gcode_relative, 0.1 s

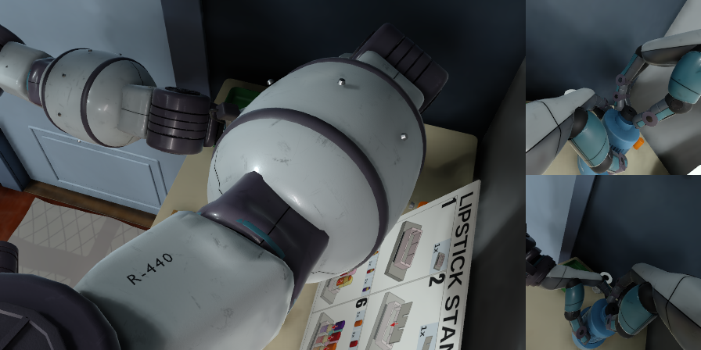R 750 -5 168, 0 1 -100, 25 97 1, 20, tips 22 38 153, 34 79 155, 9 78 154. L 745 -1 93, 68 -51 -53, -60 -80 -1, 73, tips 22 -12 153, 34 -105 155, 9 -105 154. Base. Camera 565 -497 785, 8 57 -82, 99 -13 0

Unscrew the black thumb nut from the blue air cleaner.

T1 G91 G1 X0.5 Y-0.5 Z-0.2 A-0.2 B0.0 C7.7 S5.6
T2 G91 G1 X0.0 Y0.0 Z0.0 A0.0 B0.0 C0.0 S58.3
